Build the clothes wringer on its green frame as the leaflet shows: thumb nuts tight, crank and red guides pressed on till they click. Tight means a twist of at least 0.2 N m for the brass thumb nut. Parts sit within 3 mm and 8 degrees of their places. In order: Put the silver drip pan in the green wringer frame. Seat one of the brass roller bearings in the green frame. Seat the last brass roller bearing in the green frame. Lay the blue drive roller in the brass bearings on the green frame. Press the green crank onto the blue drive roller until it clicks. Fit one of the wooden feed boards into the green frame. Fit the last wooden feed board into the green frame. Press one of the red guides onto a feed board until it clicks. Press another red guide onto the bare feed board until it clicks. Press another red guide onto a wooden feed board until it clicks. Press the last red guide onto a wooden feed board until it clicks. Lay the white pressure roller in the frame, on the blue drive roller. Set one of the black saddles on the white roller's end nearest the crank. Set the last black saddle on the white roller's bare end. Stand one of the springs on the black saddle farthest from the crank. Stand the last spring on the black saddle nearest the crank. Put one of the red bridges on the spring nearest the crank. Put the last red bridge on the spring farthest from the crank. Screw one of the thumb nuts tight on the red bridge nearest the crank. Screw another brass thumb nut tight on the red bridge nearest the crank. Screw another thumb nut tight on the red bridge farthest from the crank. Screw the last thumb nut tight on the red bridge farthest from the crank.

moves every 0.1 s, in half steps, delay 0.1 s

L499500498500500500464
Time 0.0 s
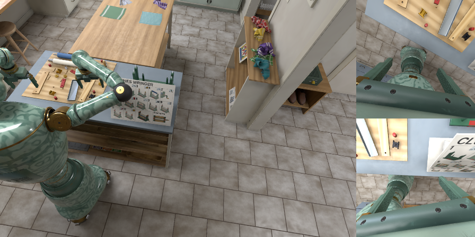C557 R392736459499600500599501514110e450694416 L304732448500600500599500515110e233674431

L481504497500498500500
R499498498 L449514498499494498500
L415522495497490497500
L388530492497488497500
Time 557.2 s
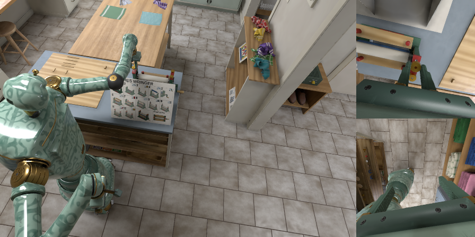C557 R441737302500600501512501401110e401703244 L447748516500600500401500514023e432709448

Le491434491
L499498498e487430498
L497500499e481430503
L497500499e478432505
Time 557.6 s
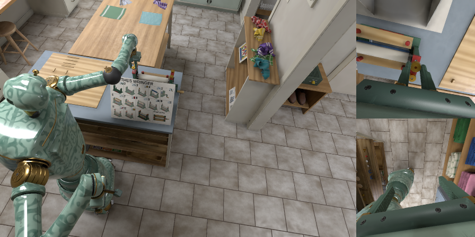C557 R441737302500600501512501401110e401703244 L447748516500600500401500514023e430695446

Le474434512
L499500498e469434519
L499500498498500501500e462434523
Le465446523
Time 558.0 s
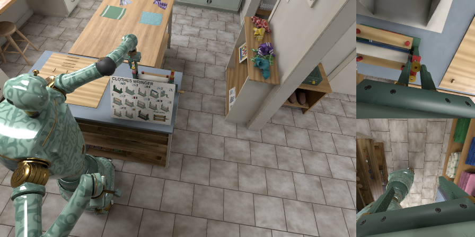C557 R441738302500600501512501401110e401703244 L447749516501600500401500514023e425681449

L497496499500502500500
hold
hold
L500500500
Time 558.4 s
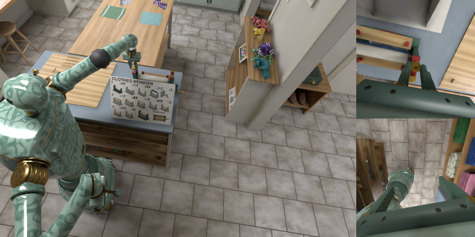C557 R441738302500600501512501401110e401703244 L447748516500600500401500515023e420674452

hold
L498502501
L499506503501498502500
L499506503
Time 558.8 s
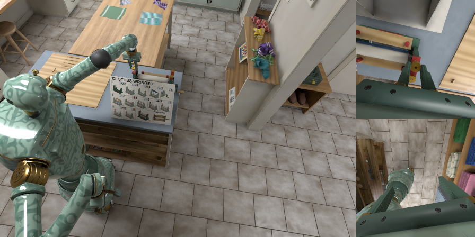C557 R441737302500600501512501401110e401703244 L447749516500600500401500514023e421675452

L499504503
L498502501
hold
hold
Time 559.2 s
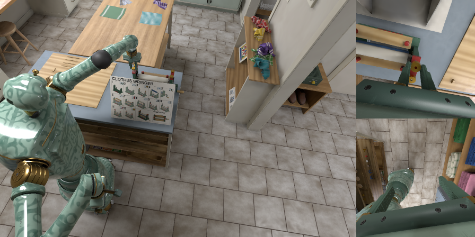C557 R441737302500600501512501401110e401703244 L447750517499600500401499514023e421675452

hold
hold
hold
L498496501
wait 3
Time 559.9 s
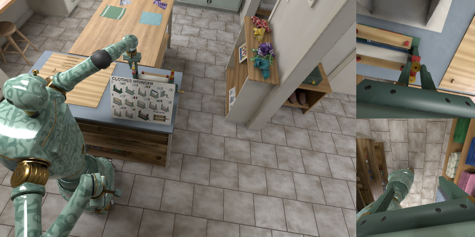C557 R441737302500600501512501401110e401703244 L447750517500600500401499514023e421675452

L499500498
L499502498499500498500
L499504498
L499506498
L499510498
L498510501
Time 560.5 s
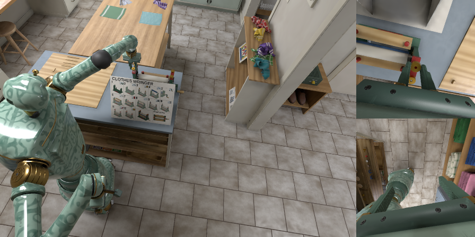C557 R441737302500600501512501401110e401703244 L447751517500600500401500514023e421675452

L498510501
L498510501
L499510498
L499510498
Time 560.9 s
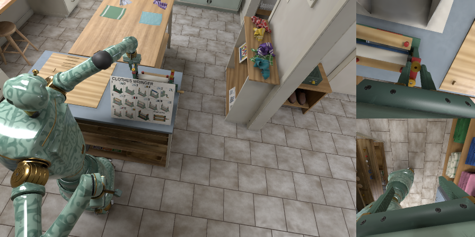C557 R441737302500600501512501401110e401703244 L447753517500600500401500514023e422677452

L497512499
L500500500
hold
hold
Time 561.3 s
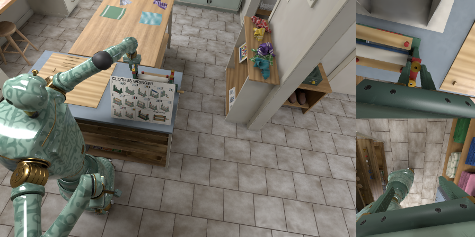C557 R441738302500600501512501401110e401703244 L447753517500600500401500514023e422677452

hold
hold
L498500501500456500516
L498500501500412500500
L500498500500394500500e504506495
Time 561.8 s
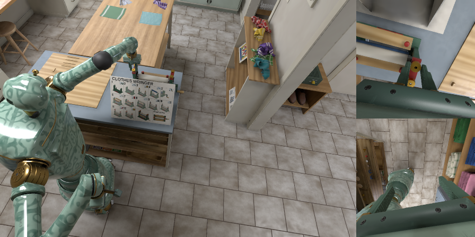C557 R441737302500600501512501401110e401703244 L447753517500600500400500502039e422677452

L500498500500394500500
L498500501500394500500
L498500501500394500500e503504496
L500498500500394500500
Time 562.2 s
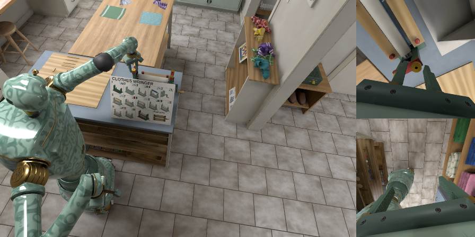C557 R441737302500600501512501401110e401703244 L447754517501600500427500431039e423679451

L499498498500392500500
L497500499500394500500
L498500501500394500500e501502502
L500500500500394500500
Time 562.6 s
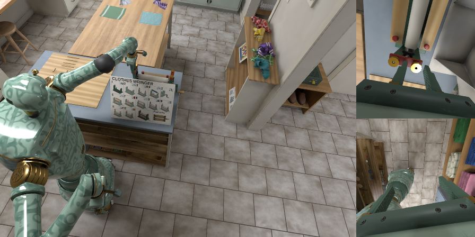C557 R441738302500600501512501401110e401703244 L447754517500600501507500400039e424681450

L500498500500392500500
L498500501500394500500
L500500500499394498500e501502502
L500500500499394498500
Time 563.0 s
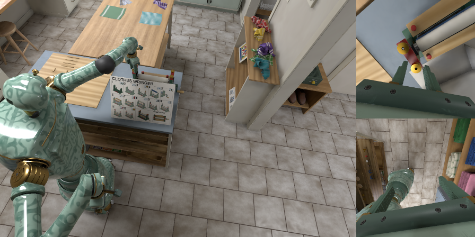C557 R441737302500600501512501401110e401703244 L447754517500600501569500427039e425682450

L498498501500394500500
L498500501500392500500e502504499
L499500498500392500500
L499500498500394500500
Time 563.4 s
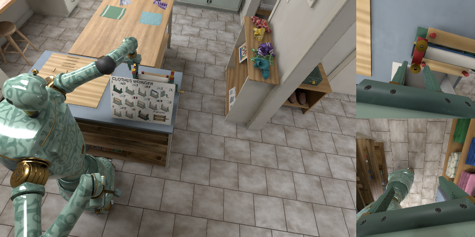C557 R441738302500600501512501401110e401703244 L447754517500600500600500497039e425682450

L498498501500394500500e498498501
L498500501499394498500
L500500500499392498500
L500500500500392500500
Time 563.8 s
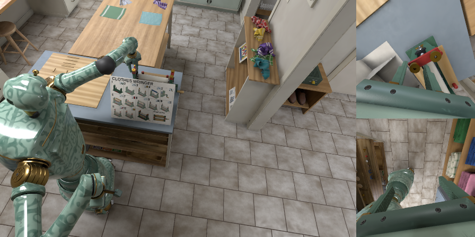C557 R441737302500600501512501401110e401703244 L447754517501600500566500576039e425683450

L500498500500394500500e500500500
L498498501500394500500
L498498501500394500500
L500500500500394500500
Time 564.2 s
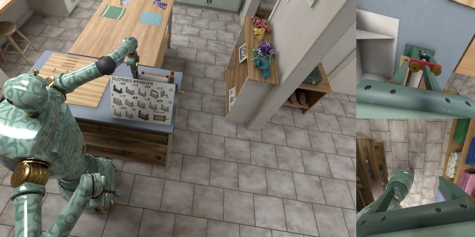C557 R441737302500600501512501401110e401703244 L447754517500600500503500600039e426683449

L500500500500400500500e499498498
L499500498500436500500
hold
hold
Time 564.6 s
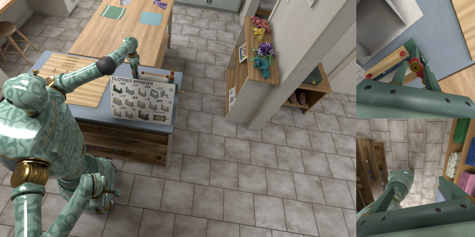C557 R441737302500600501512501401110e401703244 L447754517501600500441500580039e426683449

hold
L498498501500508500460
L498498501500546500500
L499500498500586500500
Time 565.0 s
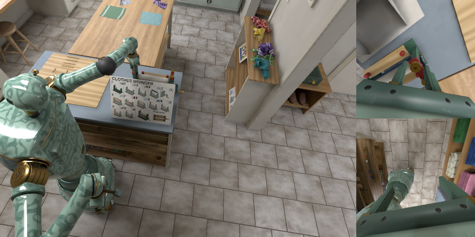C557 R441737302500600501512501401110e400703244 L447754516501600500445500583024e426683449

L498500501502608499500
L498500501500612500500
L498500501500612500500
L496500502500612500500
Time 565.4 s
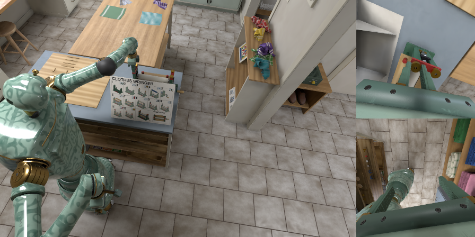C557 R441738302500600501512501401110e400703244 L447754516500600500519500598023e426684449

L496500502500610500500
L499500503502612499500
L499500503502612499500
L499500503500612500500
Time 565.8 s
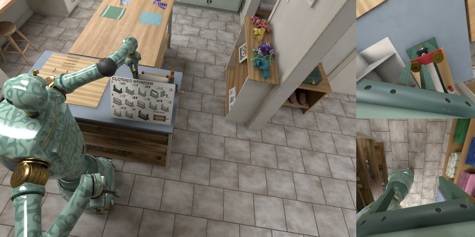C557 R441738302500600501512501401110e401703244 L447754516501600500585500553023e427685448

L499500503500612500500
L501498502502610499500
L501498502502610499500
L501498502502612499500
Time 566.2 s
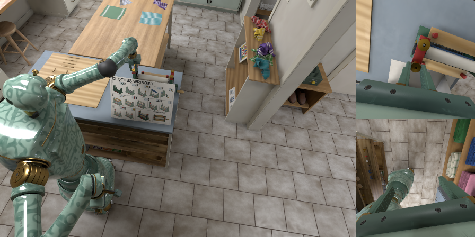C557 R441738302500600501512501401110e401703244 L447754516500600500599500485023e427686448

L501498502502612499500
L501498502500612500500
L503498501500612500500
L503498501500612500500
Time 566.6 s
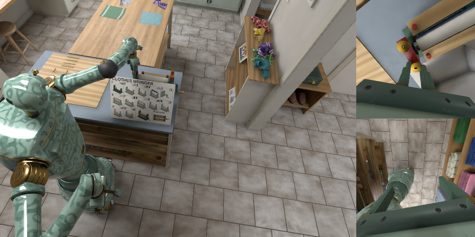C557 R441737302500600501512501401110e401703244 L447754516500600500556500417023e428687448

L502498499500612500500
L502498499502612499500
L502498499500612500500
L502498499500612500500
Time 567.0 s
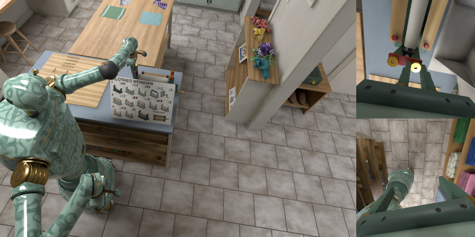C557 R441737302500600501512501401110e401703244 L446754516499600500468500405022e428689447

L501498497500612500500
L501498497500612500500
L501498497500612500500
L501496497500612500500
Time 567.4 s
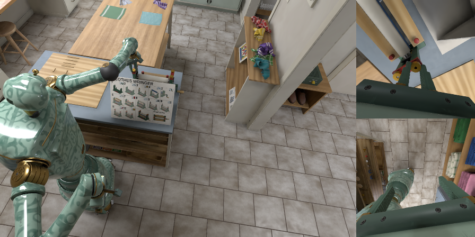C557 R441737303500600501512501401110e401703244 L447754516500600501413500450022e429691446

L501496497500612500500
L501496497500604500500
L499496498500566500500
L498496496500526500500
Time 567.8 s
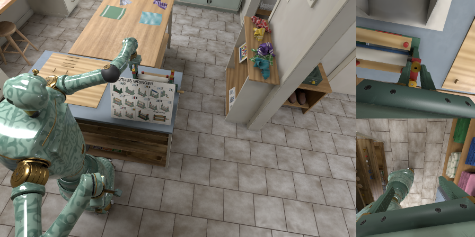C557 R441737302500600501512501401110e401703244 L447754516500600501404500527022e430693446

hold
hold
L498496496500456500517
L498496496499412498500
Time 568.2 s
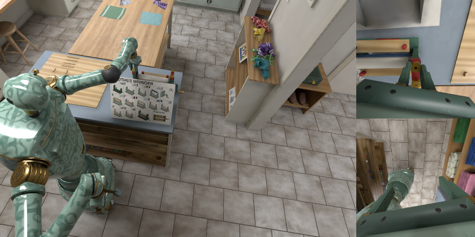C557 R441737303500600501512501401110e401703244 L447754516500600501408500539022e430694445

L498496496499392498500e495486503
L500500500500392500500
L499500503500392500500
L498500501499394498500
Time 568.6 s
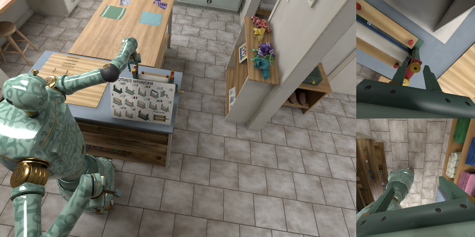C557 R441738302500600501512501401110e400703244 L447754516500600501405501470039e429692446

L499498498499394498500e496488500
L499498498499394498500
L498498501500394500500
L498500501500394500500
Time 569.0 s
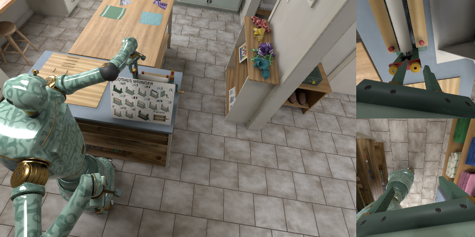C557 R441737302500600501512501401110e401703244 L447754516501600501454501411039e429690446

L500500500499394498500
L500500500499394498500e496490505
L498500501499392498500
L500498500499392498500
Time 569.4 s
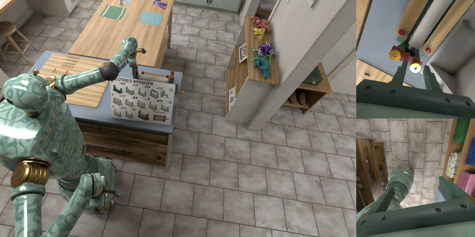C557 R441738302500600501512501401110e401704244 L447754516501600501539501408039e428689446

L499498498500394500500
L499498498500394500500
L498500501499394498500e496492502
L498500501499392498500
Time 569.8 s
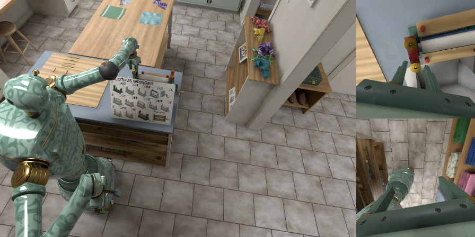C557 R441737302500600501512501401110e401703244 L447754516500600501593500463039e428688447

L498498501499394498500
L500498500500394500500
L500498500500394500500
L500500500499394498500e496492502
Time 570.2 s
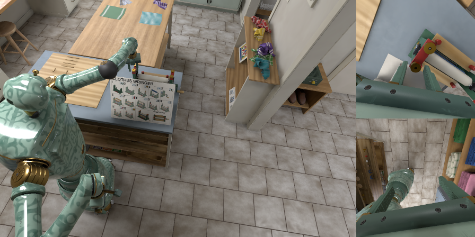C557 R441737302500600501512501401110e401703244 L447754516500600501595500530039e428688447

L498500501501394497500
L498498501502392499500
L499498498500392500500
L500498500499394498500
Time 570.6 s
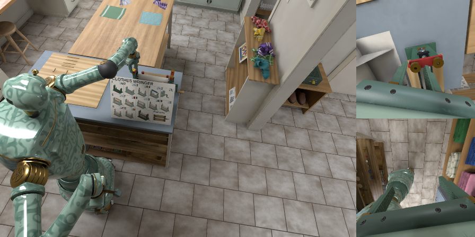C557 R441737302500600501512501401110e401703244 L447754516500600501536499593039e428687447

L500500500499394498500e496492500
L498500501499400498500
L498498501500438500500
L500498500500478500500
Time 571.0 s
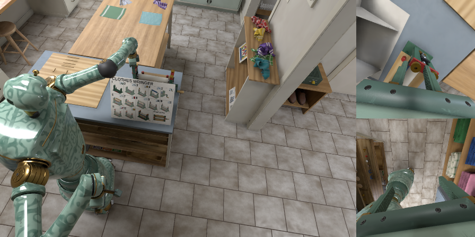C557 R441738302500600501512501401110e401703244 L447754516501600500471500596039e427686447

L499500498500496500500
hold
L498498501500508500460
L500498500500546500500
